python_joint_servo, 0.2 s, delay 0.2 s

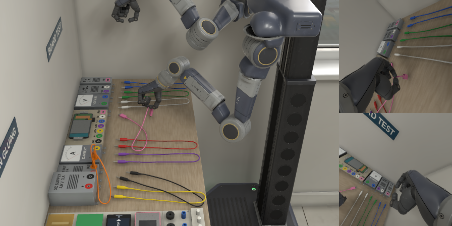R joints -51 88 51 93 -66 -98 -30, 537 -117 340, 0 0 -100, 100 0 0, 6, tips 17 32 106, 18 62 108, 6 43 74, -10 40 66, -21 39 60. L joints 10 16 -43 108 -2 -83 1, 455 43 47, 11 18 -98, -86 51 0, 0, tips 17 -38 107, 19 -54 108, 7 -44 73, -10 -40 65, -21 -39 58. Torso joints 614. Base. Camera 422 1518 999, -3 -83 -55, -100 3 1
right.servo_j([-0.894, 1.530, 0.891, 1.616, -1.152, -1.716, -0.532])
right.gripper.move(0.006)
right.move_thumb(0.017, 0.032, 0.106)
right.move_index(0.018, 0.062, 0.108)
right.move_middle(0.006, 0.043, 0.074)
right.move_ring(-0.010, 0.040, 0.066)
right.move_little(-0.021, 0.039, 0.060)
left.servo_j([0.177, 0.273, -0.758, 1.884, -0.039, -1.441, 0.009])
left.gripper.move(0.000)
left.move_thumb(0.017, -0.038, 0.107)
left.move_index(0.019, -0.054, 0.108)
left.move_middle(0.007, -0.044, 0.073)
left.move_ring(-0.010, -0.040, 0.065)
left.move_little(-0.021, -0.039, 0.058)
torso.move(0.614)
base.move(0.000, 0.000, 0.000)

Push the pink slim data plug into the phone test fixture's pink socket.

right.move_index(0.017, 0.062, 0.108)
right.move_middle(0.006, 0.043, 0.075)
right.move_ring(-0.010, 0.041, 0.066)
right.move_little(-0.020, 0.039, 0.060)
left.servo_j([0.249, 0.231, -0.716, 1.843, 0.014, -1.361, -0.074])
left.move_thumb(0.017, -0.039, 0.107)
left.move_index(0.019, -0.054, 0.107)
left.move_ring(-0.010, -0.041, 0.064)
left.move_little(-0.021, -0.039, 0.057)
